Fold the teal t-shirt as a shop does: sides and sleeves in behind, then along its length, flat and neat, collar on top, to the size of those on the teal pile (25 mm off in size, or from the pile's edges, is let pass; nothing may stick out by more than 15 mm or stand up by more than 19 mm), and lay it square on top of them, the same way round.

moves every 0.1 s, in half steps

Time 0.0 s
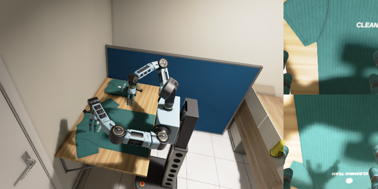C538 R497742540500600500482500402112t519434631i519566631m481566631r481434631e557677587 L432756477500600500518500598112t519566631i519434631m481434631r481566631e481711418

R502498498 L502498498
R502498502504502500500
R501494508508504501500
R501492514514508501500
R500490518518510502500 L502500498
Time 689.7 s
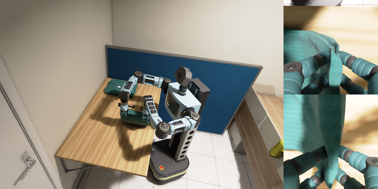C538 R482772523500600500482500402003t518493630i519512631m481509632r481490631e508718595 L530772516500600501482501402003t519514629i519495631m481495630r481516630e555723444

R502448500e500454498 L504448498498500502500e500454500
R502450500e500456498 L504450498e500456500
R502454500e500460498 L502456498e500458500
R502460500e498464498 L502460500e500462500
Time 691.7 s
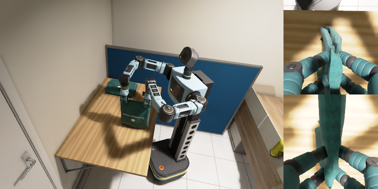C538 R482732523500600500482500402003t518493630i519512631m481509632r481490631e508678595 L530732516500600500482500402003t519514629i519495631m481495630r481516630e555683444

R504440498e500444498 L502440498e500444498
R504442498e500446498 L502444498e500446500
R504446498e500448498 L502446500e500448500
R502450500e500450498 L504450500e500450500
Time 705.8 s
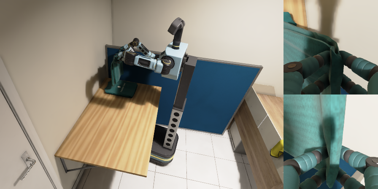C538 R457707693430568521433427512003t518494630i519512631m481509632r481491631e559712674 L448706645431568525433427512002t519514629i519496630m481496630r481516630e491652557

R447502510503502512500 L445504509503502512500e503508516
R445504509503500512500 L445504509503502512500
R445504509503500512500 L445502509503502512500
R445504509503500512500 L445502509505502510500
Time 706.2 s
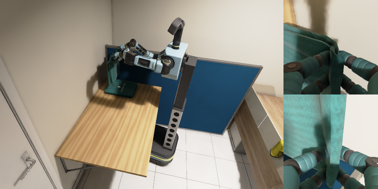C538 R447708695426563522438423511003t518494630i519512631m481509632r481491630e555709674 L438707648427563527438423512002t519514629i519496630m481496630r481516630e491654559

R447502510503502512500 L445504509505502510500
R447502510503502512500 L445504507503502510500
R447504508501502510500 L447504508503502512500
R449504510503500510500 L449504508503502512500
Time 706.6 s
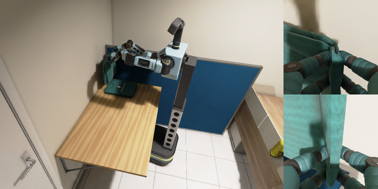C538 R437708697422558524442419511003t518494630i519512631m481509632r481491630e551704673 L428708650424558529442419511002t519514629i519496630m481496630r481516630e492657562

R451504508503500510500 L449504506503502512500
R453504508503500512500 L451504506503502510500
R455504506501502510500 L453504506503502510500
R457502506501502510500 L457504506503502508500
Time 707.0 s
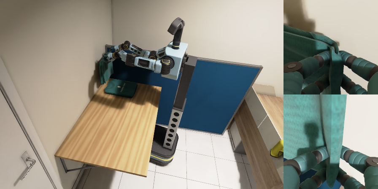C538 R428710699419554525447416510003t518494630i519512631m481510632r481491630e546699673 L419710651421553530447416510002t519514629i519496630m481496630r481516630e493660566

R459502507501502508500 L461502507503502508500
R463502505501500508500 L465502505503502508500
R467502505501500508500 L468502503503502508500
R474502504 L472502504
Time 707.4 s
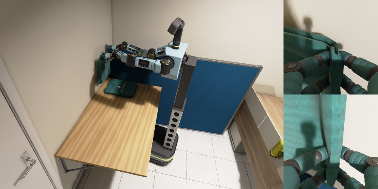C538 R420710700417550525451413509003t518494630i519512631m481510632r481491630e541693672 L412710652419549532451413509002t519514629i519496630m481496630r481516630e495664571

R478502504501502506500 L478500502501502506500
R484500503i500458468 L484498501501500506500
R490498501 L488500499
R494498499500500504500 L494500499
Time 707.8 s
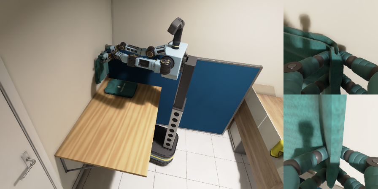C538 R416711701416548526453412509003t518494630i519513631m481510632r481491630e538687671 L407711653418547532453412509002t519514629i519496630m481496630r481516630e497666575

L498498498
hold
hold
hold
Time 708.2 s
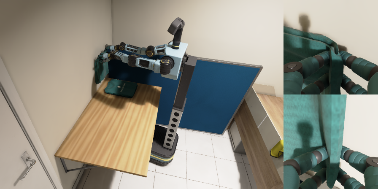C538 R415711701415547526454412509003t518494630i519513631m481510632r481491630e538686671 L407711654418547532453412508002t519514629i519496630m481496630r481516630e498667576

hold
hold
R510496499 L506498495
L508498495
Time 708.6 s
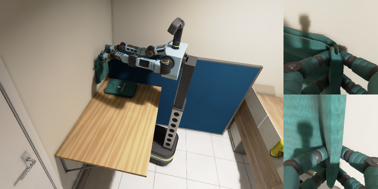C538 R415711701415547526454412509003t518494630i519513631m481510632r481491630e538686671 L407711653418547532453412508002t519514629i519496630m481496630r481516630e498667576

hold
hold
hold
hold
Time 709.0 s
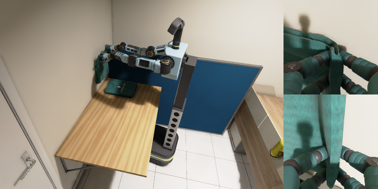C538 R416711701415547526454412509003t518494630i519513631m481510632r481491630e538687671 L407711653418547532453412508002t519514629i519496630m481496630r481516630e497667575

R506500499 L504500496
R506510499e496504500 L504510496e503516506
R506528499e496522500 L504528496e503532506
R506546499e496536500 L504546496e503550506
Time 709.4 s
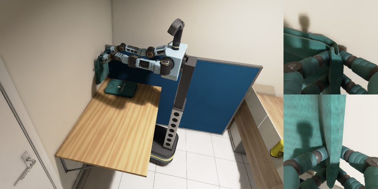C538 R416714701416547526454412509003t518494630i519513631m481510632r481491630e538689671 L407714653418547532453412508002t519514629i519496630m481496630r481516630e497668576

R504558498e494542498 L504556496e505558506
R504558498e494542498 L504558496e503560506
R504548496e496544500 L504550496e502556504
R506530497e496538502 L504532494e500544500
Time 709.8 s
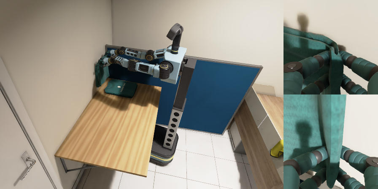C538 R416724701416547526454412509003t518494630i519513631m481510632r481491630e538698671 L407724654418547532453412509002t519514629i519496630m481496630r481516630e498678576

hold
hold
hold
hold
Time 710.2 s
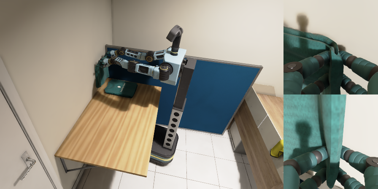C538 R416725701415547526454412509003t518494630i519513631m481510632r481491630e538701671 L407725653418547532453412508002t519514629i519496630m481496630r481516630e497680575

hold
hold
hold
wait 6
R510504497502500500500 L512504495
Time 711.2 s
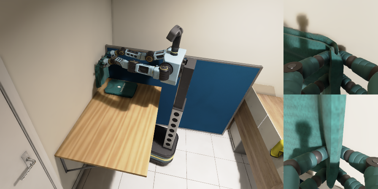C538 R416725701416547526454412509003t518494630i519513631m481510632r481491630e538701671 L407725653418547532453412508002t519514629i519496630m481496630r481516630e497680575

R518510496 L521510494
R527516494500500498500 L527516492498498500500
R529516492 L529518490
R531518493500500498500 L531520493498498498500
